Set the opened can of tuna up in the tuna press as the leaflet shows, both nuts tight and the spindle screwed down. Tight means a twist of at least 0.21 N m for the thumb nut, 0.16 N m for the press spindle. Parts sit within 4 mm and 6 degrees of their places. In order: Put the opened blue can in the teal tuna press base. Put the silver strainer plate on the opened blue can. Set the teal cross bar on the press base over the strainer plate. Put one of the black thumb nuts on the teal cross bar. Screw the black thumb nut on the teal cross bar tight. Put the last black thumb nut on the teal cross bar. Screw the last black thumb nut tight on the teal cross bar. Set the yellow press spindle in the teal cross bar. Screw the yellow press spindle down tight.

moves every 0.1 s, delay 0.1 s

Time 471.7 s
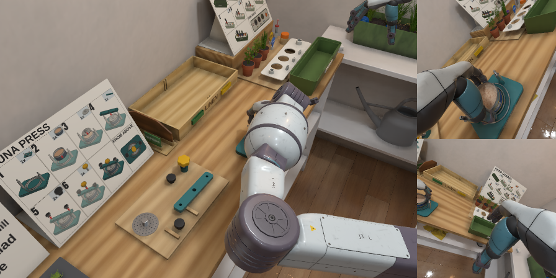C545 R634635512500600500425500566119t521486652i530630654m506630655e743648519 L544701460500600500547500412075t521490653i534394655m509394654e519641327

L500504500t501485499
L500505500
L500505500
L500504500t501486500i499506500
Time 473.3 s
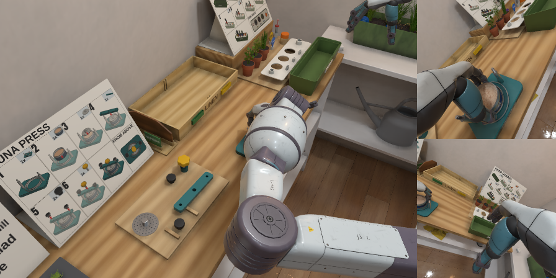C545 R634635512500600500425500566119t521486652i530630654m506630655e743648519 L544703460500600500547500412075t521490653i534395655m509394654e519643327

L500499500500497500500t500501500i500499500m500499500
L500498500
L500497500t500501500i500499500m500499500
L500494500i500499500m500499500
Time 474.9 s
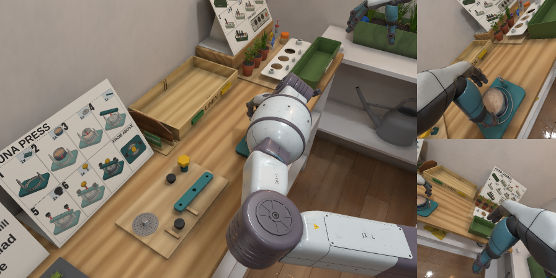C545 R634635512500600500425500566119t521486652i530630654m506630655e743648519 L544692460500600500550500413094t521499653i533385655m509385654e520638327

L486467488500499500500t500490500i500510500m500510500
L473468475500497500500t500489500i500511500m500511500e504491470
L461478464500496500500t500489500i500511500m500511500e503500459
L455490459500497500500t500490500i500511500m500511500e502510454
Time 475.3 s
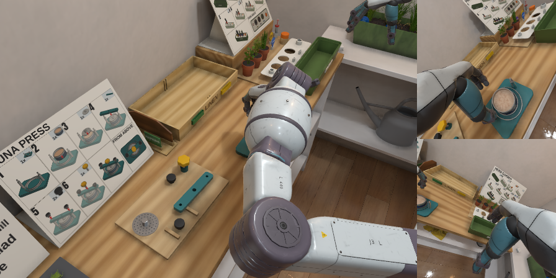C545 R634635512500600500425500566119t521486652i530630654m506630655e743648519 L537680453500600500552500415069t522487653i534398655m509398654e521635320

L452501457500497499500t500491500i500511500m500511500e503515453
L453503458500497500500t500491500i500511500m500510500e505514455
L454505458500496500500t500491500i500505500m500505500e506516458
L454506458500496500500t500501500i500501500m500501500e507516461
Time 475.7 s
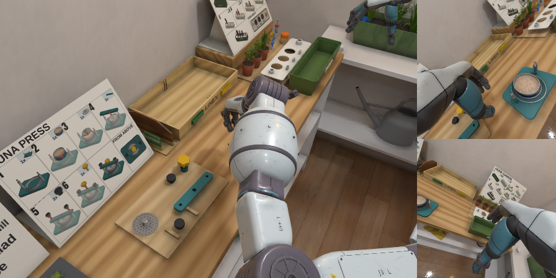C545 R634635512500600500425500566119t521486652i530630654m506630655e743648519 L517680436500600501556501417044t522476653i534412655m509411654e523640301

L453508458499496500500t500495499i500504499m500504499e508515463
L454508458499497500500t499500500i500502500m500502500e509515464
L454509458500497500500t500496500e509517468
L454509458500496501500t500493499i500503500m500503500e510515469
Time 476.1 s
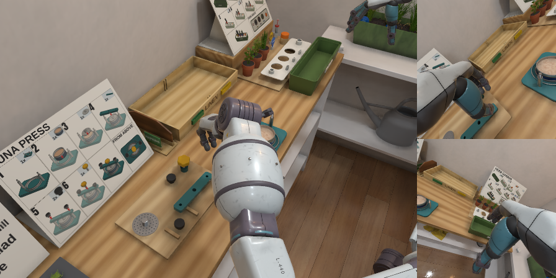C545 R634635512500600500425500566119t521486652i530630654m506630655e743648519 L498683418501600500560500420038t521473653i534414654m509414654e526646286

L454510458500496501500t500499500i500499500m500499500e510514472
L454509458500497501500t500500501i500499500m500499500e509512477
L454510458499497500500e509513478
L454510458499496500500e508510482
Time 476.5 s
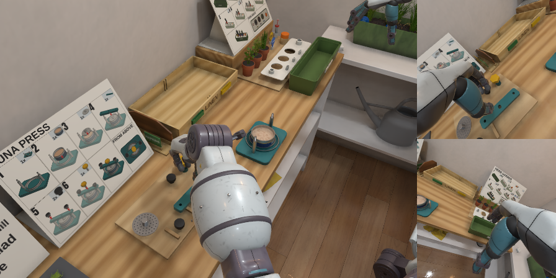C545 R634635512500600500425500566119t521486652i530630654m506630655e743648519 L482686403500600501563501423035t521470653i534414655m509414654e530652274

L454510458500496500500t500500499e508510483
L454510459500497501500t500500499e507508486
L457513461500497501500e506508488
L462515466500497501500e504507492
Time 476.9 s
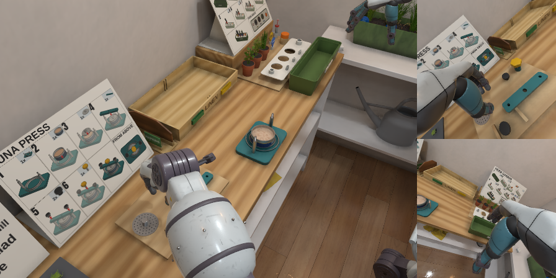C545 R634635512500600500425500566119t521486652i530630654m506630655e743648519 L461691384500600500567500426036t521470653i534414655m509414654e533657267

L473518475e503505494
L485521485500498500500
L494513494
L498506498
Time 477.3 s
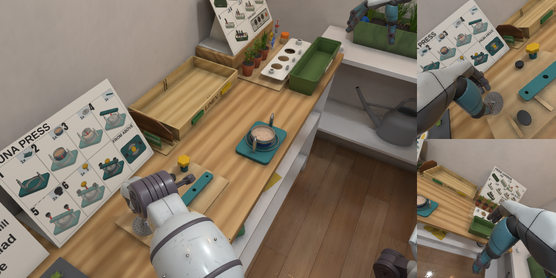C545 R634635512500600500425500566119t521486652i530630654m506630655e743648519 L451698375501600501569500428036t521470653i534414655m509414654e535659264

hold
hold
L500505500t500499500i500502500m500501500
L500511499t500496500i500505500m500505500
L500516499t500492500i500508500m500508500
